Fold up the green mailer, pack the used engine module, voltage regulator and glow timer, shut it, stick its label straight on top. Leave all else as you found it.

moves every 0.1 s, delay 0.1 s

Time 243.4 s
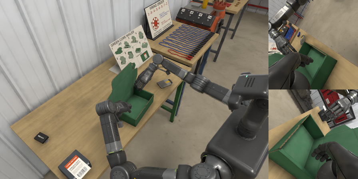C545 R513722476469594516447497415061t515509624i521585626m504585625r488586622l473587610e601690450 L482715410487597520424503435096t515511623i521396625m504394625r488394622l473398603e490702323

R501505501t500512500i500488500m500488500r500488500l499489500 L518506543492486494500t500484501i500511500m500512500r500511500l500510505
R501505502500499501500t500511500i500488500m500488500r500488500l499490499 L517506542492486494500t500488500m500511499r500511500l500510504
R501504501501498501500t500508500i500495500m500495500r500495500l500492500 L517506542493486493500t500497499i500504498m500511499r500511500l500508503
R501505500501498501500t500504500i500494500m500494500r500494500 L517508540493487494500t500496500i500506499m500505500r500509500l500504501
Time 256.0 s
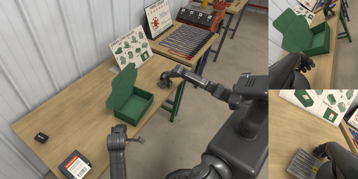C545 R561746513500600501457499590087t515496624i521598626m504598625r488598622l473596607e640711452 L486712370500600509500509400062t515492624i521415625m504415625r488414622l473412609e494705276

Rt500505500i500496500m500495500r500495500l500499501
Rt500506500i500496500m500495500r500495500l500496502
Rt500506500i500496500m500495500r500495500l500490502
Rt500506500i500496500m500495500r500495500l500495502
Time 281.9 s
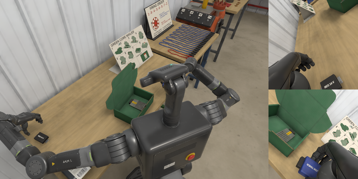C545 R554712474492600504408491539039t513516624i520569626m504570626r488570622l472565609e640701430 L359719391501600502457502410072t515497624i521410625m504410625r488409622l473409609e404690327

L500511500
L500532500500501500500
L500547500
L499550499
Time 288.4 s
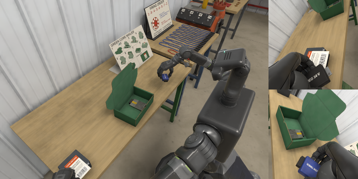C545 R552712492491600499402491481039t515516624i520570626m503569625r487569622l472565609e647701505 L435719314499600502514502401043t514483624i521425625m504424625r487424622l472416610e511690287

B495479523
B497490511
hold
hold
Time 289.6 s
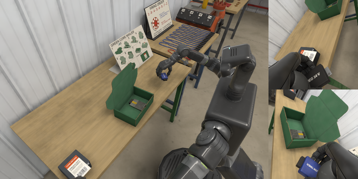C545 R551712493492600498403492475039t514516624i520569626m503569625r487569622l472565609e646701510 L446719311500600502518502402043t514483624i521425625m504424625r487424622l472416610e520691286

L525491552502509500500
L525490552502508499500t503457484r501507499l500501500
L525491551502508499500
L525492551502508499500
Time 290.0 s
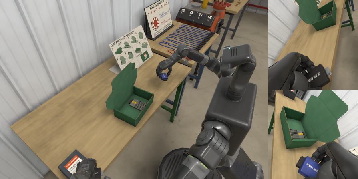C545 R551712493492600498403491476039t514516624i520569626m503569625r487569622l472565609e646701510 L455715333500600504506504400043t514483624i521425625m504424625r487424622l473417610e521696287

L524493551503509500500
L523494551503509500500
L523495552503508499500
L522496551502508499500
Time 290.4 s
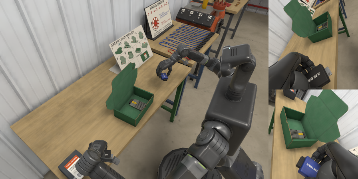C545 R551712493492600498403491475039t514516624i520569626m503569625r487569622l472565609e646701510 L466713357502600508493508401043t514483624i521425625m504424625r488424622l472417610e519701293

L522498551502508499500
L522500552503509500500
L521501552503509500500
L521501552503508500500
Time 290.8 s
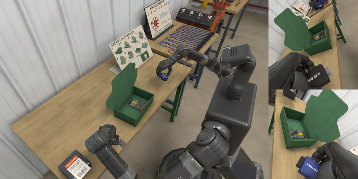C545 R551712493492600498403491475039t514516624i520569626m503569625r487569622l472565609e646701510 L473714376503599510482510402043t514483624i521425625m504424625r488424622l472417610e514706304

L521501552502508499500
L521502552502509499500
L520502551503509500500
L520502552503508500500
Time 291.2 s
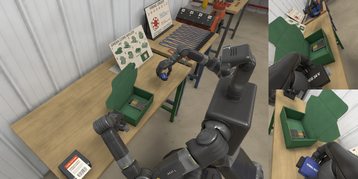C545 R551712493492600498403491475039t514516624i520569626m503569625r487569622l472565609e646701510 L482715400506599512469514406043t514483624i521425625m504424625r488424622l472417610e510709319

L520501551503508500500
L521502551503508500500
L521502550503508500500
L520503550502508500500
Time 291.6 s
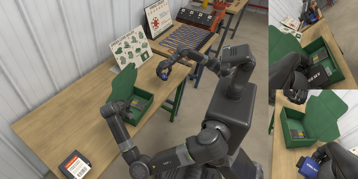C545 R551712493492600498403491475039t514516624i520569626m503569625r487569622l472565609e646701510 L490717422508599515458517411043t514483624i521425625m504424625r488424622l472417610e508711336

L519506549501508500500
L518513546500508501500
L510528531497505503500
L502542516493502505500
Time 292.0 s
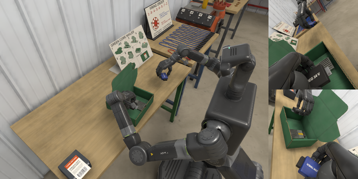C545 R551712494492600498403491475039t514516624i520569626m503569625r487569622l472565609e646701510 L495726439507599511450513414043t514483624i521425625m504424625r488424622l472417610e509711352

L497549506492500506500
L497546502493500505500t504457484l500501500
L499536501495500503500
L500526500498500502500t502466490i499519496m501510498r501505499
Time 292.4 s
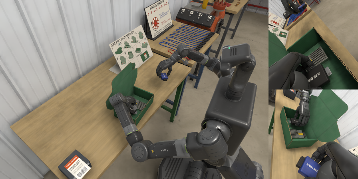C545 R551712493492600498403491475039t514516624i520569626m503569625r487569622l472565609e646701510 L494743440501600501449502414043t515483624i521425625m504424625r488425622l473418610e512714354

L500513499t500488498i500507499m500503499r500501500l500499500
Lt499500500i500499500m500499500r500499500
Lt499501500i500499500m500499500r500498500l500498500
Lt499501500i500498500m500498500r500498500l500498500
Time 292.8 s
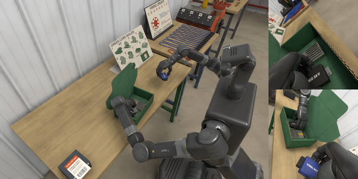C545 R551712493492600498403491476039t514516624i520569626m503569625r487569622l472565609e646701510 L494745440501600501449502414047t515486625i521423625m504423625r488423622l472416610e513716354

Lt500501500i500498500m500498500r500497500l501500501
Lt500506500i500495500m500494500r500495500l500494499
Lt500508500i500493500m500490500r500494500l500492498
Li500496500m500489500r500496500l500494498
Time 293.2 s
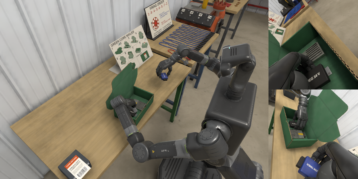C545 R551712493492600498403491475039t514516624i520569626m503569625r487569622l472565609e646701510 L494745440501600501449502414060t515492625i521416625m504416625r488417622l472409608e513716354

Lt500501500i500499500m500491500l500499500
Lt500498500l500502501
Lt500497500l500503501
Lt500496500l499501500
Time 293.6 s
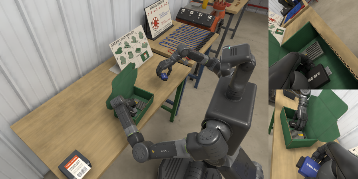C545 R551712493492600498403491475039t514516624i520569626m503569625r487569622l472565609e646701510 L494746440501600501449502414062t515491625i521416626m504411625r488416622l473411609e513716354

Lm500499500l499501500
Lt501497500m501500500l499501500
L501496499m500501500
L501477498504500498500l500499499
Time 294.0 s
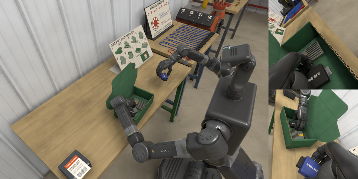C545 R551712494492600498403491475039t514516624i520569626m503569625r487569622l472565609e646701510 L494745440501600502449502414059t515488625i521416626m504411625r488416622l473416611e513716354

L501455496507500496500t500500499m500502500
L501443495509500495500t500501500m500504500
R498499496500499500500 L502442495508498494500t500498500i500503500m500502500r500503500l499495498
R489500489500494501500 L503445490506492494500t500495500i500508500m500507500r500508500l499500498
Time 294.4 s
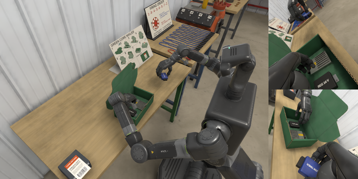C545 R551712493492600498404491475039t514516624i520569626m503569625r487569622l472565609e646701510 L495725439507599512450514414057t515488624i521417626m504414625r488417622l473417611e510712352

R479501480499489501500 L505450485503484494500i500511500m500511500r500511500l499504498
R470502472499484502500 L506457480500477495500t500496500i500505500m500512500r500505500
R466503469499482502500 L506462479498474495500t500496500i500504500m500505500r500504499
R464503467499481502500 L506466481497474495500m500503500l500504500
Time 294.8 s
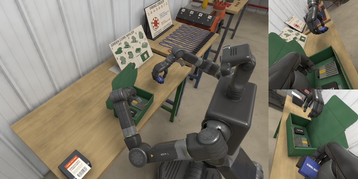C545 R538714482490599494412489453039t514516624i520569626m503569625r487569622l472565609e631706508 L497705431509598516483518403041t516482624i521427626m504426625r488426621l472421609e508710345

R463503466498480503500 L505466484497474495500t499497500
R462504465498479503500 L503466488497474495500t500498500i500502500
R461504464498479503500 L501466491498474495500t500490499i500506499m500503500
R460504463498478503500 L501467493498474496500t500499500i500501500m500501500
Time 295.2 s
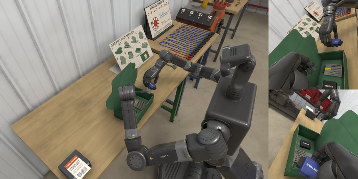C545 R524716469490599489428485432039t514516624i520569626m503569625r487569622l472565609e611709502 L498693427510598516516515402034t515478624i521430625m504428625r488427621l473425609e505704342

R461506464499479502500 L501468493497475496500i500498500
R465517470502482500500 L501473495497479496500m500499500
R471530478506487498500 L501479496498484497500
R482542489509493495500 L501488498
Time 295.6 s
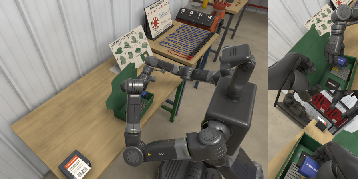C545 R508726456495599490449489415039t514516624i520569626m503569625r487569622l472565609e593709493 L498682425510598516547510412036t515479624i521428625m504428625r488427621l473425609e502697345

R490546497510498494500 L502495499500497500500
R497539501507500497500
R500528500503500499500t500534491i501480493m501489496r500496499 L502499500500500500500
R501513500t500512498i501493498m500496499r500498500
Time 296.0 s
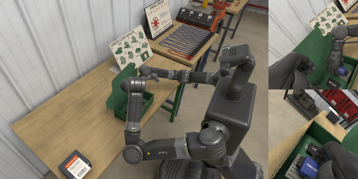C545 R507741456499600498450498414039t514515624i521569625m503569625r487569622l472565609e590711489 L498681425510598517548510413036t515479624i521428625m504428625r488427621l473425609e501696345

Rt500499500i500501500m500501500r500501500l500501500
Ri499502500r500501500l500502500
Rt500499500i499502500m500502500r500502500l500503500
Rt500499500i499502500m500503500r500503500l500503500
Rt500497500i500505500m500506500r500506500l500507500
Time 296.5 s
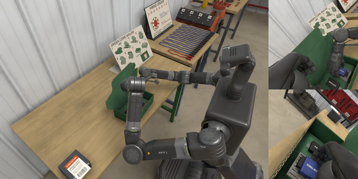C545 R507741456499600498449498414045t514512624i520572625m503572626r487572622l472568609e590712489 L498681425510598516548510413036t515479624i521428625m504428625r488427621l473425609e501696345

R501499500t500498500i501507500m500507500r500508500l500513500
Rt501501500m501505500
Rt501503500r501503500l501507500
hold
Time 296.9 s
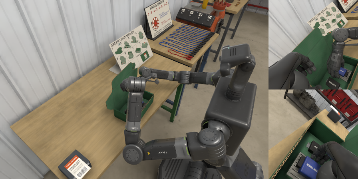C545 R507741456499600498449498414052t515511624i521579625m504579626r487579622l472580609e590712489 L498681425510598516547510413036t515479624i521428625m504428625r488427621l473425609e501696345

Rt500502500
Rt500502500
hold
hold
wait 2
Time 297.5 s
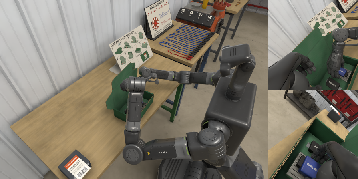C545 R507741456499600498449498414050t515514624i521579625m504579626r488579622l473581610e590712489 L498681425510598516547510413036t515479624i521428625m504428625r488427621l473425609e501696345

R501498499
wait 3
R502477499496500503500
R504455500492501505500t500498500i500503500m500503500r500503500l500503500
R506444503491502506500t500494500i500506500m500507500r500507500l500506500 L501497501500499500500e498495497
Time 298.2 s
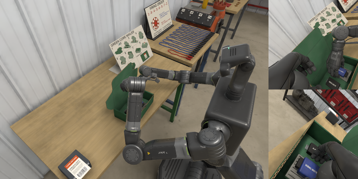C545 R507729456495599491449490415052t515513624i521581625m504580626r488581622l473583610e591710490 L498681425510598516548510413036t515479624i521428625m504428625r488427621l473425609e501696345

R511448506491503506500 L501496503500498500500e497490498
R520458517494508504500l500503500 L501490509499493499500e495482503
R529469529496514502500 L502485516499489498500e495477514
R535478536498518501500 L503481521499486498500e495472519
